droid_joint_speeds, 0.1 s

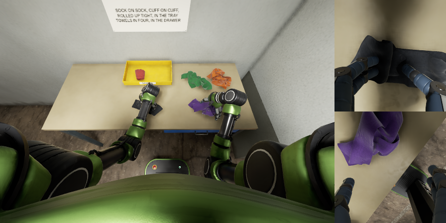R joints 16 -1 122 31 -94 136, 466 -275 973, 0 0 -100, -79 -61 0, 126, tips 0 -75 145, 12 74 147, -12 74 146. L joints -16 14 84 -33 -96 -97, 549 134 857, -4 -11 -99, 31 94 -12, 41, tips 0 30 145, 12 -28 147, -12 -28 146. Torso joints 688. Base. Head 0 63. Camera 97 -1 1674, 45 0 -89, 0 -100 0

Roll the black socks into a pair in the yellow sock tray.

[0.00, 0.00, 0.00, 0.00, 0.00, 0.00, 0.00, 0.000, 0.000, 0.000, 0.000, 0.000, 0.000, 0.000, 0.000, 0.000, -0.05, 0.00, -0.02, -0.12, 0.02, -0.03, 0.68, 0.000, 0.000, 0.000, 0.000, 0.000, 0.000, 0.000, 0.000, 0.000, 0.000, 0.000, 0.000, 0.00, 0.00, 0.00]
